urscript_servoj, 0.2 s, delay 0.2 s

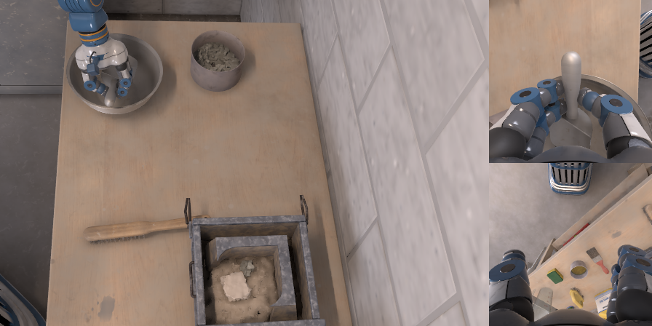R joints -25 35 8 94 -24 64 -45, 447 26 1197, 0 0 -100, 0 100 0, 115, tips 0 -72 116, 15 70 117, -15 70 117. L joints 85 27 5 104 36 37 -69, 190 597 1006, 43 -10 -90, -67 -70 -24, 11, tips 0 19 115, 16 -15 117, -15 -14 116. Torso joints 316. Camera 851 60 2134, -25 45 -86, 76 64 12
servoj([-0.4376, 0.6181, 0.1317, 1.6340, -0.4154, 1.1214, -0.7932]) # right
rq_move(0) # right
set_thumb([0.000, -0.072, 0.116]) # right
set_index([0.015, 0.070, 0.117]) # right
set_middle([-0.015, 0.070, 0.117]) # right
servoj([1.4845, 0.4651, 0.0874, 1.8223, 0.6211, 0.6436, -1.1998]) # left
rq_move(231) # left
set_thumb([0.000, 0.019, 0.115]) # left
set_index([0.016, -0.015, 0.117]) # left
set_middle([-0.015, -0.014, 0.116]) # left
set_torso([0.316])

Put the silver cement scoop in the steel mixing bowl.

servoj([1.4978, 0.5245, 0.1010, 1.8101, 0.6450, 0.6036, -1.2361]) # left
rq_move(255) # left
set_thumb([0.000, 0.004, 0.106]) # left
set_index([0.016, 0.002, 0.105]) # left
set_middle([-0.015, -0.001, 0.108]) # left
